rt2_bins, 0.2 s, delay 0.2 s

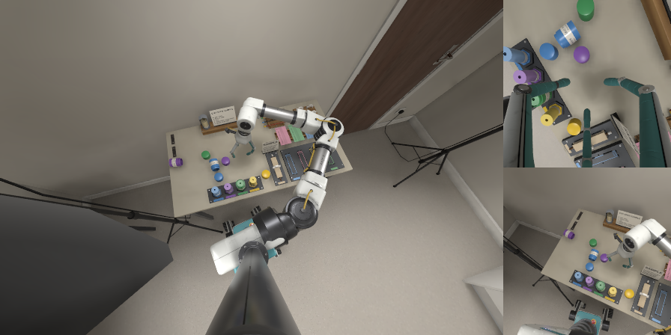R 469 -152 148, 5 17 -99, 38 -92 -14, 79, tips 0 -46 199, 39 23 200, -40 23 199. Camera 47 -32 1018, 33 -15 -93, -42 -91 0

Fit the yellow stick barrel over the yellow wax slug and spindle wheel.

0 165 110 129 138 123 132 140 128 128 128 128 128 128 128 128 128
